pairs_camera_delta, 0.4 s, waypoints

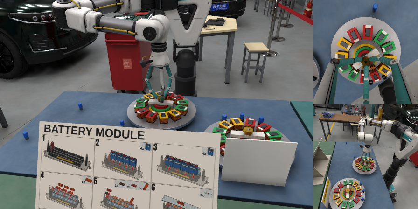R 18 -34 1034, 5 87 50, -16 -48 86, 25, tips 0 -19 199, 17 10 199, -15 10 199. Base. Camera 573, -4 -87 -49

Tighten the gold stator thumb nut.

position x=-1 y=+1 z=-1 rotation rx=+2.5 ry=+46.1 rz=+26.1 grip=-15 thumb thumb_x=+0 thumb_y=+10 thumb_z=-3 index index_x=-13 index_y=-10 index_z=-4 middle middle_x=+12 middle_y=-10 middle_z=-5 | base forward=+0 left=+0 turn_left=+0.0
